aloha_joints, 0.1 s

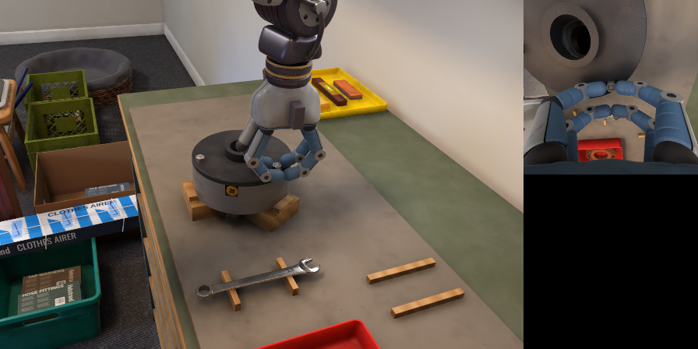R joints -14 25 97 0 58 18, 854 134 105, 0 0 -100, 100 -7 -1, 11, tips 18 -13 131, 18 14 131, -18 7 130, -18 -8 130. Torso joints 293. Base. Camera 617 -377 483, 31 77 -56, 94 -35 4
[-0.240, 0.440, 1.687, 0.006, 1.018, 0.311, 0.08, 0.018, -0.013, 0.131, 0.018, 0.014, 0.131, -0.018, 0.007, 0.130, -0.018, -0.008, 0.130, 0.293, 0.000, 0.000, 0.000]

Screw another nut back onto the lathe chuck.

[-0.240, 0.458, 1.658, 0.004, 1.032, -0.178, 0.13, 0.018, -0.016, 0.131, 0.018, 0.017, 0.131, -0.018, 0.011, 0.130, -0.018, -0.011, 0.130, 0.293, 0.000, 0.000, 0.000]
